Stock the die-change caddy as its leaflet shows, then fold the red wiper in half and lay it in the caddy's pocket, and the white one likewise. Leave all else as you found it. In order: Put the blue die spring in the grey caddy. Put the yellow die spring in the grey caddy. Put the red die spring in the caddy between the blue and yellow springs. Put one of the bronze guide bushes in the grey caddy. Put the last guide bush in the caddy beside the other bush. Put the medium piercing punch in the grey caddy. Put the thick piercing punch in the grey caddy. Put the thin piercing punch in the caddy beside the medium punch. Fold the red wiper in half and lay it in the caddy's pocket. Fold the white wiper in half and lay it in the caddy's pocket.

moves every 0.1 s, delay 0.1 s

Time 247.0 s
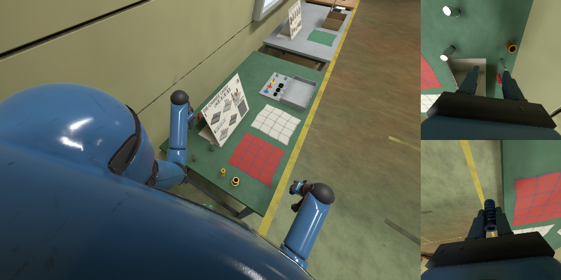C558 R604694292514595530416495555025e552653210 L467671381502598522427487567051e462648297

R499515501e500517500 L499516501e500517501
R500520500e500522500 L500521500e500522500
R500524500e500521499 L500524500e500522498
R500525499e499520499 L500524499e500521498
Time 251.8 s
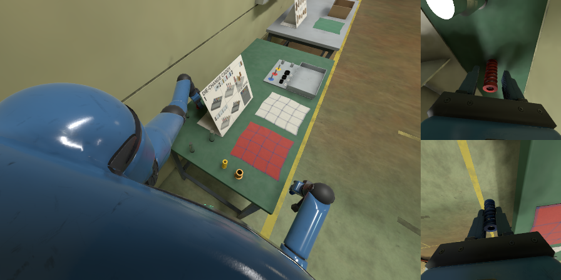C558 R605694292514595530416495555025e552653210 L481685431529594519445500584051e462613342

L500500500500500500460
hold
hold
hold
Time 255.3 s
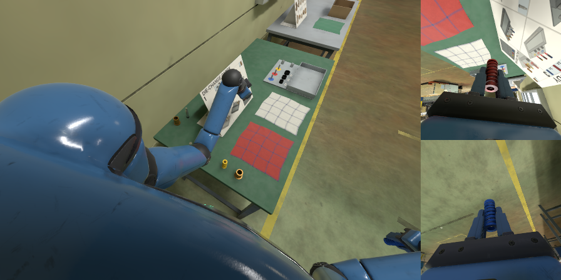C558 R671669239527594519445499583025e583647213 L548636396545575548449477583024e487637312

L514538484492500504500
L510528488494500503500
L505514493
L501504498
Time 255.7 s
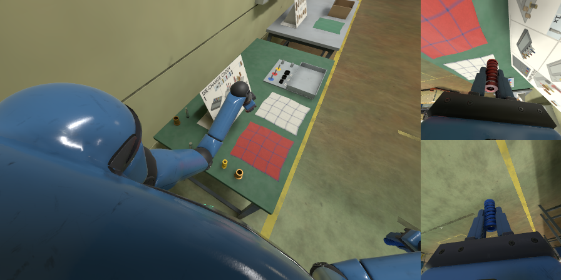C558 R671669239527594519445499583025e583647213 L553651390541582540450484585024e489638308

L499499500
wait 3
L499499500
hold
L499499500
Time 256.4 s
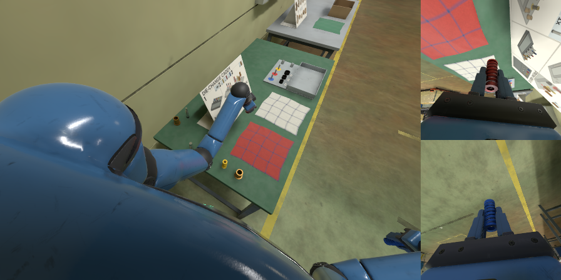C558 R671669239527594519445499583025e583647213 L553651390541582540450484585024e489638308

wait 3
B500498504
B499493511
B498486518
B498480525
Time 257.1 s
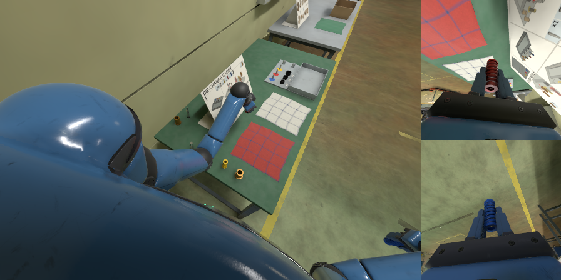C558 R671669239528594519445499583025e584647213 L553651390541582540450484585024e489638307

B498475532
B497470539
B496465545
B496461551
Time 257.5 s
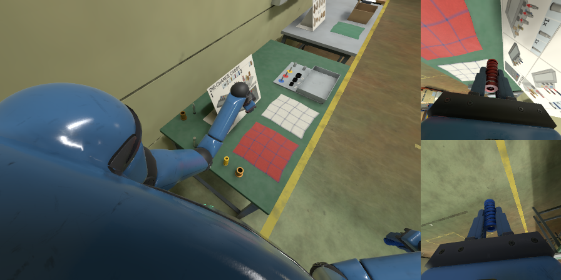C558 R671669239527594519445499583025e583647213 L553651390541582540450484585024e489638308

R500500499 B497458557
B497454561
B496450565
B496448568
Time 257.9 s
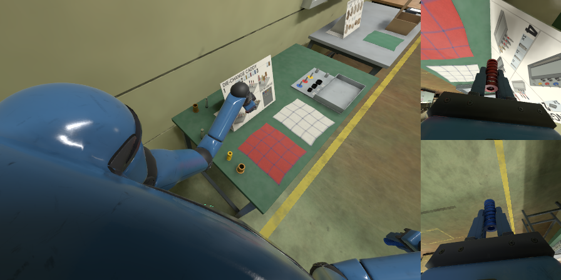C558 R671669239528594519445499583025e584647213 L553651390541582540450484585024e489638308

B497446571
B497444573
B496443575
B496443576
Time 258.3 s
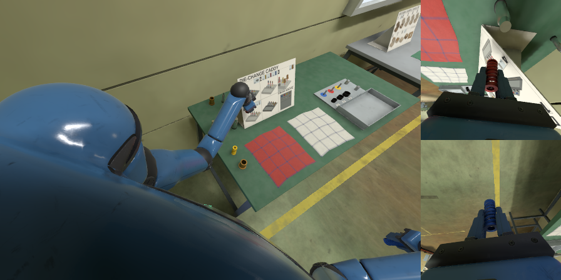C558 R671669239528594519445499583025e583647213 L553651390541582540450484585024e489638308

B496443575
B496443575
B497445573
B497447570
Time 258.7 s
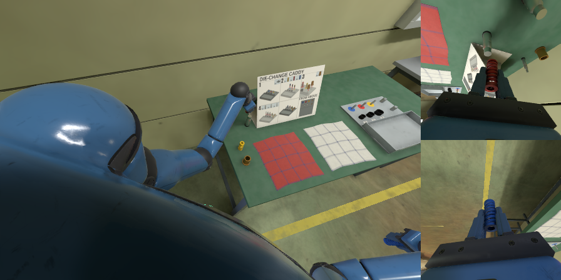C558 R671669239527594519445499583025e583647213 L553651390541582540450484585024e489638308

B496449566
B496452563
B497456559
B497459554
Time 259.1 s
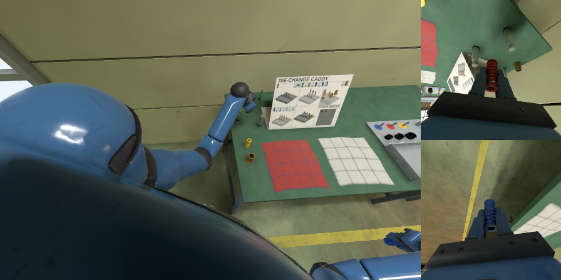C558 R671670239527594519445499583025e583647213 L553651390541582540450484585024e488638308

B496463549
B496468543
B497473536
B498478529
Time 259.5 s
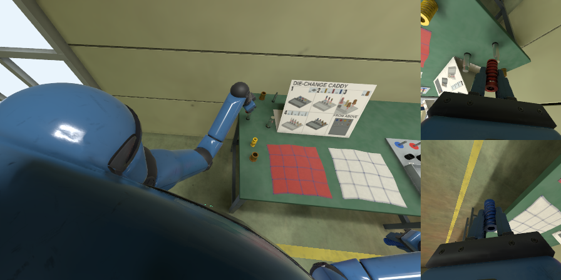C558 R671670239527594519445499583025e583647213 L553651390541582540450484585024e488638308

B498483522
B499489515
B499495508
B500497504
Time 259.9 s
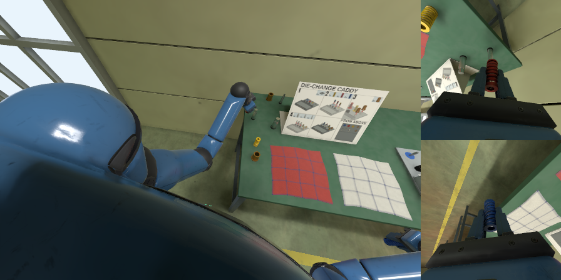C558 R671670239527594519445499583025e583647213 L553651390541582540450484585024e488638308

B502492506
B504484512
B506476518
B508468524
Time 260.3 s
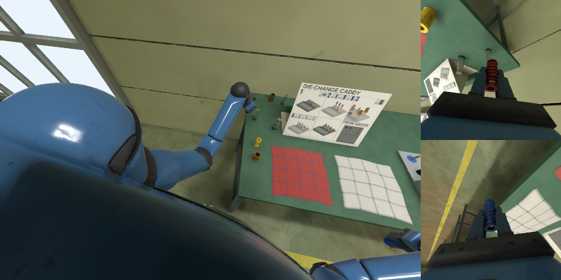C558 R672669239528594519445500583025e585647213 L554651390541582540450484585024e490638307

B510461530
B512454535
B514450539
B516445543
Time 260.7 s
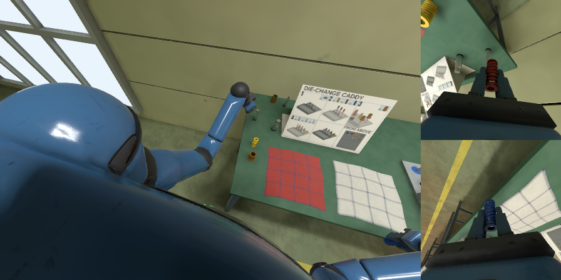C558 R671669239528594519445499583025e583647213 L553651390541582540450484585024e489638308

B517441547
B518438550
B518436551
B519433552
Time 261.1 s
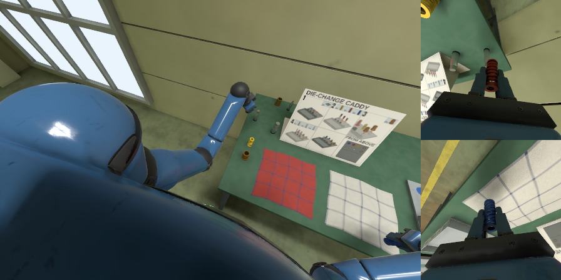C558 R671669239528594519445499583025e583647213 L553651390541582540450484585024e489638308

B520432553
B520433553
B519434552
B518436551
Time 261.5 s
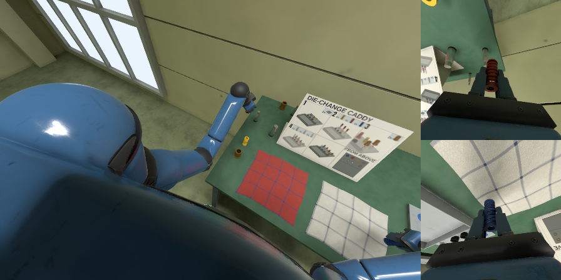C558 R671670239527594519445499583025e583647214 L553651390541582540450484585024e489638308

B517439549
B516443545
B515448541
B513453538
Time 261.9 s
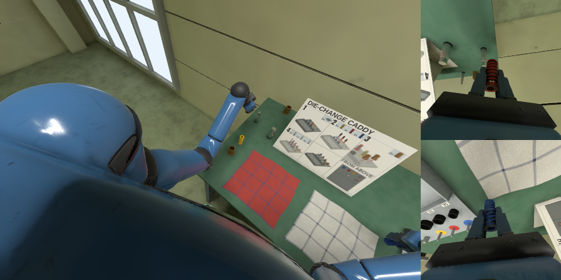C558 R671670239527594519445499583025e583647214 L553651390541582540450484585024e488638308

B511459533
B509465527
B507472522
B505480516
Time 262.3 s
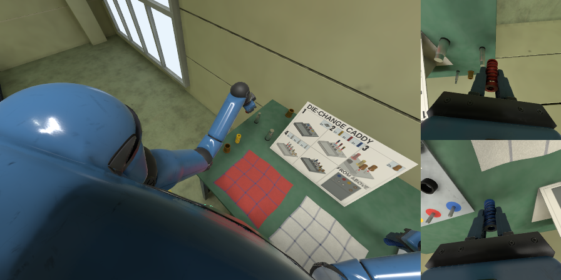C558 R670670239527594519445499583025e582647213 L553651390541582540450484585024e488638308

B503487510
hold
hold
hold
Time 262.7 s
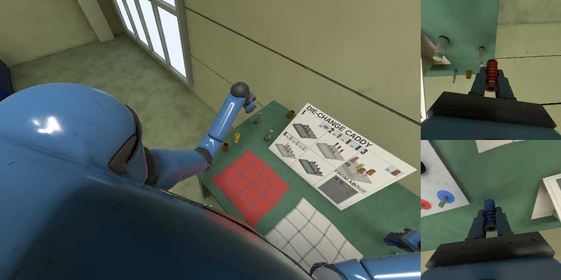C558 R670670239527594519445499583025e582647213 L553651390541582540450484585024e488638308

R506494487500502500500 B500499501
R515491473500505500500
R522488462500507499500
R524486457499508499500
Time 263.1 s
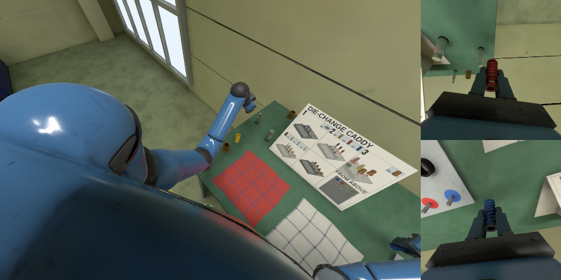C558 R674667233528594518448499585025e586646211 L554651390541582540450484585024e489638307

R522486458499508499500
R519490463499508499500
R513502475
R507514486
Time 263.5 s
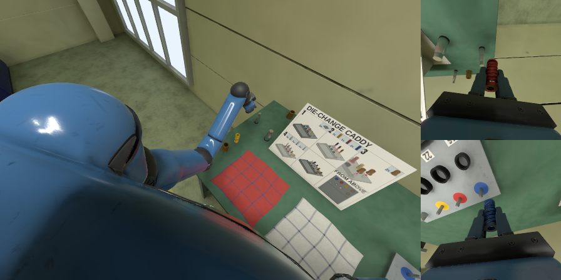C558 R683663216531594514458501591025e593642207 L553651390541582540450484585024e489638308

R502516495500500500500
R500511499
R500505500
hold
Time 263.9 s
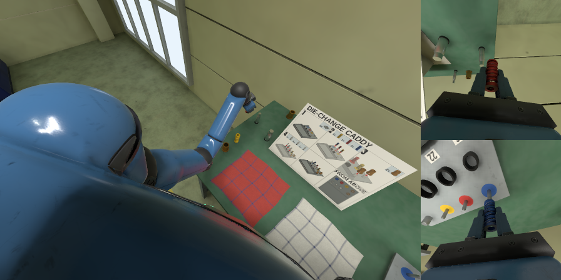C558 R685668212531594513459501591025e592642206 L553651390541582540450484585024e488638308

hold
hold
hold
R500503500
R500506501501500500500
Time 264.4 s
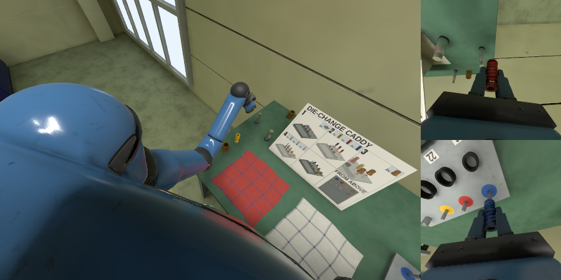C558 R685669212531594513459501591025e592643206 L553651390541582540450484585024e489638308

R499508501
R499509500
R499514499
R500519499
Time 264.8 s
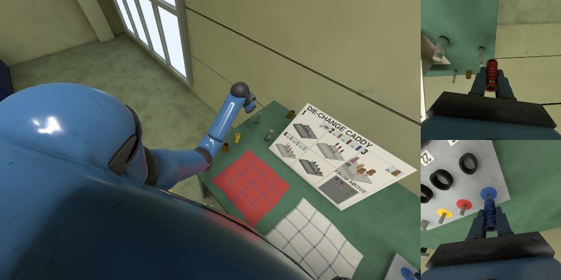C558 R685673212531594514459500591025e591643206 L553651390541582540450484585024e489638308

R500519500
R500516500
R499509500
hold
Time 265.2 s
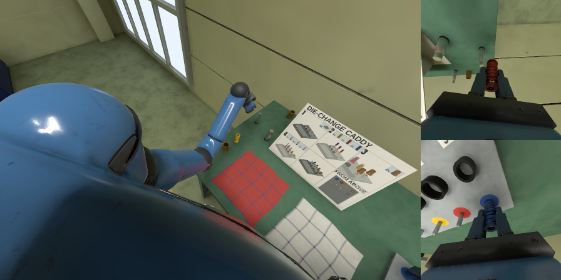C558 R685681212531594514459500591025e589644206 L553651390541582540450484585024e489638308

hold
R500499500
hold
R500499500500500500522
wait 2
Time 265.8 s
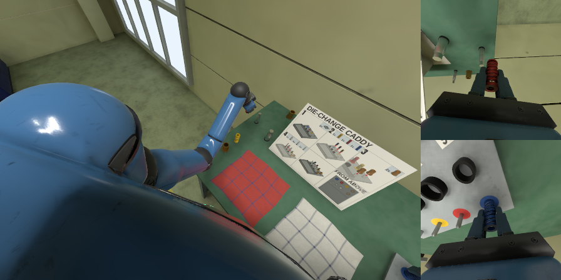C558 R685681212531594514459500591025e589644206 L553651390541582540450484585024e489638308

hold
hold
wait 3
R500486500 L491497506500499499500
R500472500 L482494513500498498500
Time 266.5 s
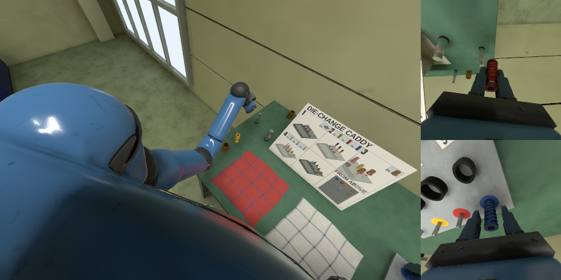C558 R685681212531594514459500591047e589644206 L553651390541582540450484585024e489638308

R498464502 L474492518500498497500
R496463506500500500504 L469491522501497497500
R488471521501498500500 L467490524501497496500
R480482536501496499500 L468490524501497497500
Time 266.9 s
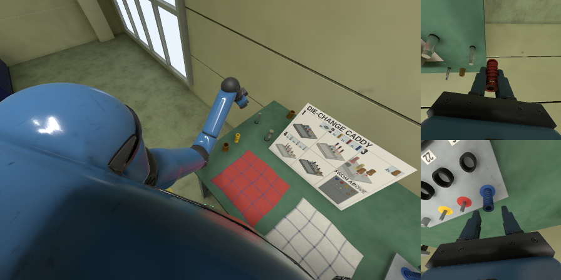C558 R685667214532594514459500591047e592643206 L543648398543580541447485583024e484638311

R475489544501495498500 L474492519500497497500
R473491545501494498500 L481494514500498498500
R471491544501494499500 L490497507
R469491543502495499500
